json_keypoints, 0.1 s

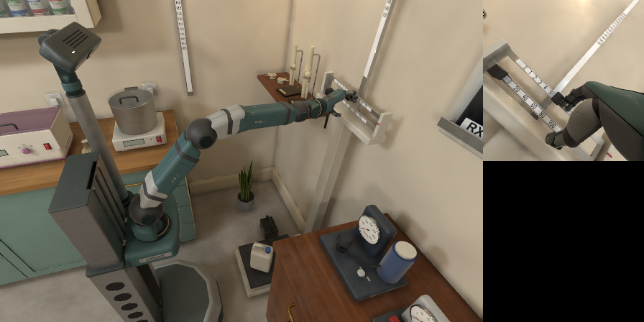R 867 120 1242, 78 10 -62, 61 8 79, 58, tips 16 10 124, 21 83 125, 4 84 125. Camera 221 -652 1740, 21 73 -65, 96 -27 0
{"arm": {"points": [773.1, 107.4, 1315.9, 842.6, 116.5, 1210.9, 890.6, 122.6, 1272.4], "thumb": [15.5, 10.0, 124.4], "index": [20.8, 82.9, 125.4], "middle": [4.0, 83.6, 125.0]}}

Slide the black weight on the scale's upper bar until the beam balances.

{"arm": {"points": [773.5, 136.3, 1317.8, 842.3, 148.4, 1212.6, 890.4, 156.7, 1274.5], "thumb": [15.6, 10.0, 124.4], "index": [21.6, 83.6, 125.4], "middle": [4.0, 83.7, 125.0]}}
